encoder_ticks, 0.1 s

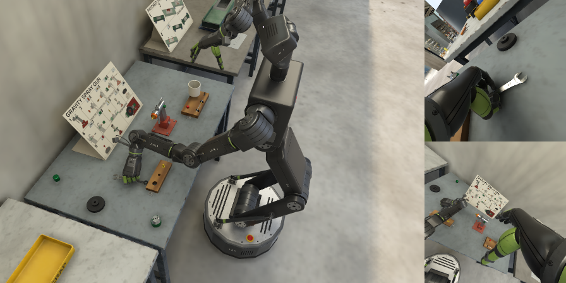R joints 143 13 -80 107 109 -98 97, 294 35 1298, 0 0 -100, 100 0 0, 96, tips 15 -12 123, 21 106 124, 4 106 125, -13 107 122, -28 104 102. L joints 41 7 -20 46 -23 -97 107, 551 333 757, 0 10 -99, 14 -99 -10, 2, tips 18 -34 106, 18 -58 108, 6 -43 65, -9 -41 58, -21 -40 52. Torso joints 455. Base. Camera 0 1000 2042, 16 -62 -77, -95 -31 6
3673,2194,1136,3263,3285,934,3147,96,15,-12,123,21,106,124,4,106,125,-13,107,122,-28,104,102,2519,2125,1815,2568,1791,943,3268,2,18,-34,106,18,-58,108,6,-43,65,-9,-41,58,-21,-40,52,455,0,0,2048

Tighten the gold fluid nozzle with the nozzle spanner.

3673,2194,1136,3263,3285,934,3147,96,15,-12,123,21,106,124,4,106,125,-13,107,122,-28,104,102,2520,2125,1816,2568,1792,942,3267,0,19,-39,104,20,-51,105,7,-44,63,-10,-42,56,-21,-40,52,455,0,0,2048
